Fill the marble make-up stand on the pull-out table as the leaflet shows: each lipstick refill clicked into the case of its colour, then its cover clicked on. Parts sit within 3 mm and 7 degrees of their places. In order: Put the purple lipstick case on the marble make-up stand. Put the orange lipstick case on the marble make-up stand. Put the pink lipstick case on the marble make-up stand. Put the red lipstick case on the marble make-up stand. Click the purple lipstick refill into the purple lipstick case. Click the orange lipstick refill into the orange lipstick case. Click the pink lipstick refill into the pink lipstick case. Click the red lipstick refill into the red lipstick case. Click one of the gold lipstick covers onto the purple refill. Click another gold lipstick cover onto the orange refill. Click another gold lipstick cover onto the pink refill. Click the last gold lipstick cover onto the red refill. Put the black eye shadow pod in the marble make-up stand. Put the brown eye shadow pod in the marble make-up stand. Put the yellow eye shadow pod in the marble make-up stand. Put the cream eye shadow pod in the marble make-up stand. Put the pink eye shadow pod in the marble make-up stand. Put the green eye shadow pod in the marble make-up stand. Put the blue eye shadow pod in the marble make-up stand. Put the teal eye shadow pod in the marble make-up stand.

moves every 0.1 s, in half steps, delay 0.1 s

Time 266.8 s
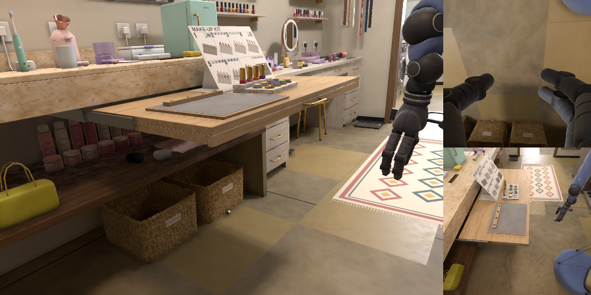C518 R618595451487597520426504433070t500453677i515545678m485545678e696431470

R528602529525512525500e620638482
R529596527524510523500e620638471
R528588524524510523500e619632460
R523570518520508517500e609620452
R517548512515504511500e592596453
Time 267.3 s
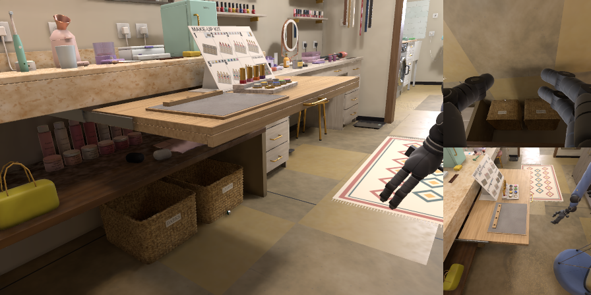C518 R623618458473588538420501440070t500453677i515545678m485545678e723465463

R510524508508502507500e560558466
Re532524481
hold
hold
hold
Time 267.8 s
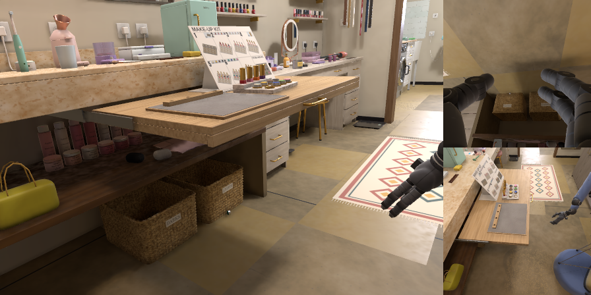C518 R625622460470585543419500442070t500453677i515545678m485545678e731473459

hold
hold
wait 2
R498498499
R500502500
R500510500e503512499
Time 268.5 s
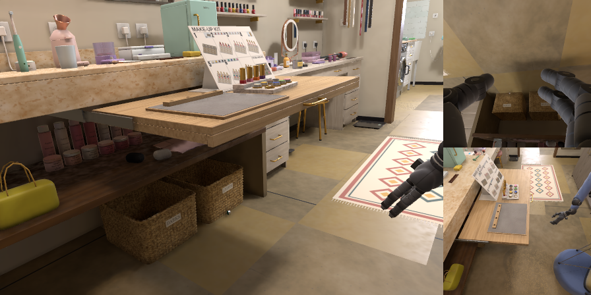C518 R625623460469585543419500442070t500453677i515545678m485545678e731473459

R498516499e503520499
R498522499e503526499
R498526499e503530499
R499534497e500536500
R499540497e500542500
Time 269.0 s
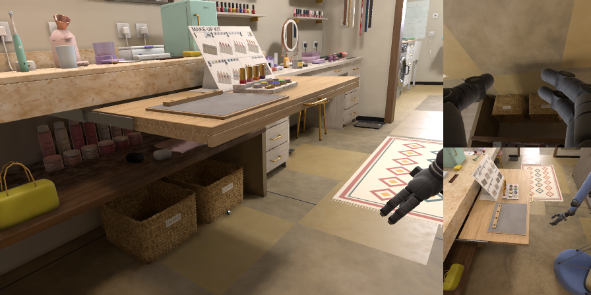C518 R625631460469585543419500442070t500453677i515545678m485545678e730481459

R500542500e503546499
R500542500e503546499
R501542498e503546499
R499542497e503546499
R498540499e503544499
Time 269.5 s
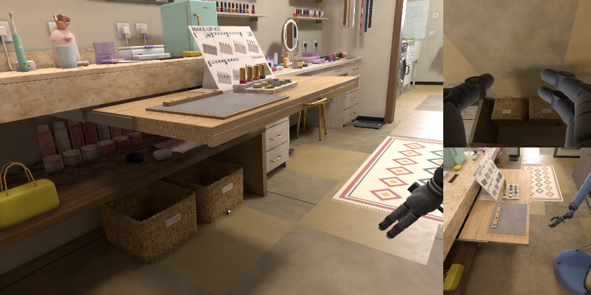C518 R625644460469585543419500442070t500453677i515545678m485545678e730493459

R498538499e503542499
R501536498e503540499
R501538498e503542499
R498540499e500544500
R498542499e500544500
